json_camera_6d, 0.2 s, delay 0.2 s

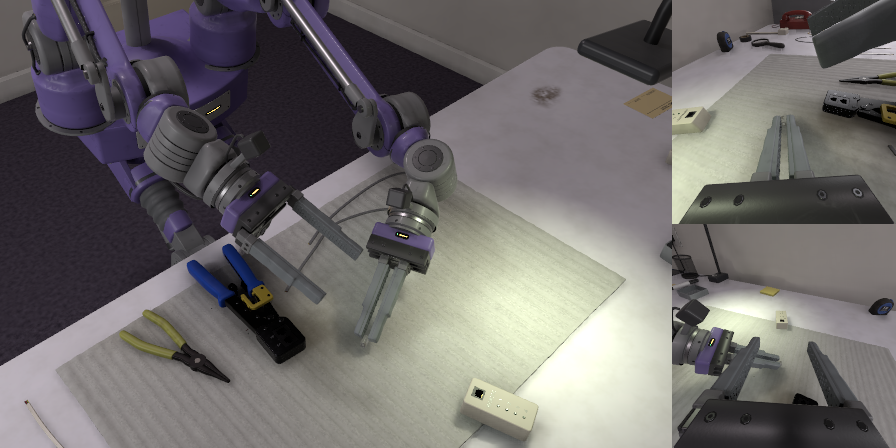R -3 54 748, 77 63 -9, -54 58 -60, 70. L 42 134 813, -38 87 -32, -91 -28 31, 7. Camera 679, 0 -73 -68
{"right": {"position": [-0.003, 0.054, 0.748], "rotation": [0.326, -0.517, -0.791, -0.543, 0.582, -0.605], "gripper": 0.070}, "left": {"position": [0.042, 0.134, 0.813], "rotation": [-0.178, -0.403, -0.898, -0.908, -0.284, 0.307], "gripper": 0.007}}

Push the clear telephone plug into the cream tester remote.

{"right": {"position": [-0.003, 0.054, 0.748], "rotation": [0.326, -0.517, -0.791, -0.543, 0.582, -0.605], "gripper": 0.070}, "left": {"position": [0.041, 0.126, 0.805], "rotation": [-0.178, -0.403, -0.898, -0.908, -0.284, 0.307], "gripper": 0.008}}
